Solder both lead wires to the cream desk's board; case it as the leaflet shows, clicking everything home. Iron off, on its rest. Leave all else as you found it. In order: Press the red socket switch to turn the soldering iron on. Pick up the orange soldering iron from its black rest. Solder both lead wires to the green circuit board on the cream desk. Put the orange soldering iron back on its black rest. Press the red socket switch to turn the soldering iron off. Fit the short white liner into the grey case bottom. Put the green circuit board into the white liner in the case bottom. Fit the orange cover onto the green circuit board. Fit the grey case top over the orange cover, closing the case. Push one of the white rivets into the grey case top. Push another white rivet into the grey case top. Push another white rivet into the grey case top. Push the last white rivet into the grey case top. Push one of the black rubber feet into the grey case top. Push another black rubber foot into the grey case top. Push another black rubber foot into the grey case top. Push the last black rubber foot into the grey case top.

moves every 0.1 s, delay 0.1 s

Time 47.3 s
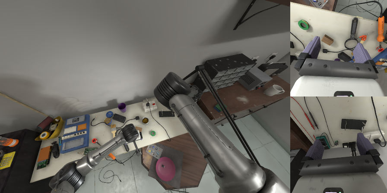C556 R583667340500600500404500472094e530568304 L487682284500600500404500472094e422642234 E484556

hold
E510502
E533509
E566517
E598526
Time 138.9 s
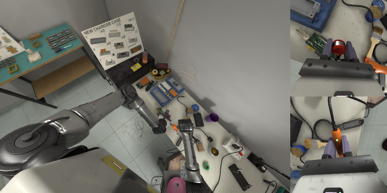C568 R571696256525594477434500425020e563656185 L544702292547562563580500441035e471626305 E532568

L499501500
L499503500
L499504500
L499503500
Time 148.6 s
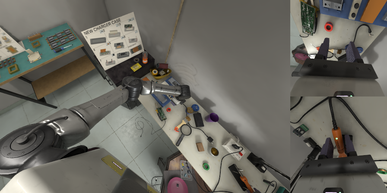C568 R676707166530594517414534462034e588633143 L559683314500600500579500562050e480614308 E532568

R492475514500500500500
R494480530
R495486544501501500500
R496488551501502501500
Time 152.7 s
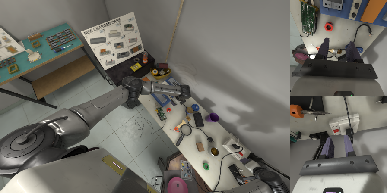C568 R657682212529593523438500579030e569653169 L559683314500600500579500562050e480614308 E532568

R449494515497500506500
R451496523496500506500
R453498528495500506500
R455500530495500507500
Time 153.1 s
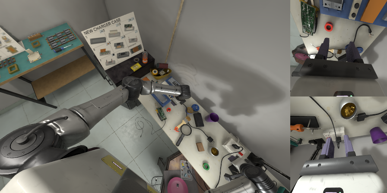C568 R635678217523596518438500579030e557657169 L559683314500600500579500562050e480614308 E532568

R455500531495499508500e482505522
R455499531495499507500
R454499531495500507500
R455500530495500507500
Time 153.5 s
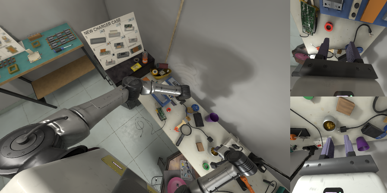C568 R615678230514598511438500578030e549659177 L559683314500600500579500562050e481614308 E532568

R456500530495500506500
R458499528495500506500
R463499525496500506500e479500526
R474499518498500504500e462497540
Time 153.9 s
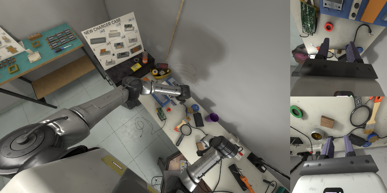C568 R596678243505600503438500579030e541660186 L559683314500600500579500562050e481614308 E532568

R483500511498500503500e465496536
R490501505e484497516
hold
hold
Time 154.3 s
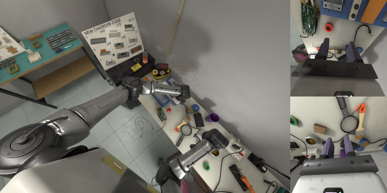C568 R587678249500600500438500579030e529659198 L559683314500600500579500562050e481614308 E532568

hold
R500500501
hold
hold
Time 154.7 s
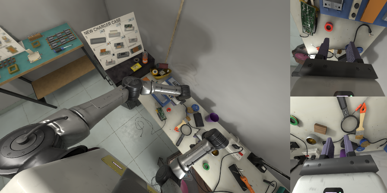C568 R587678248500600500438500579030e529659198 L559683314500600500579500562050e481614308 E532568

hold
hold
B500500494
B500500484
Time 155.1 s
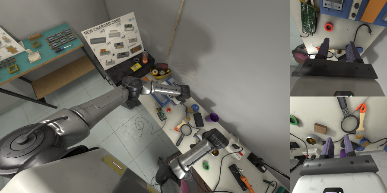C568 R587678248500600500438500579030e529659198 L559683314500600500579500562050e480614308 E532568

B500500472
B500500462
B500500452
B500500443
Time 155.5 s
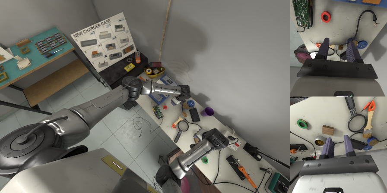C568 R588677243500600500441500580030e529659196 L562683310500600500581500559050e482614306 E532568

B500500436
B500500431
B500500426
B500500423
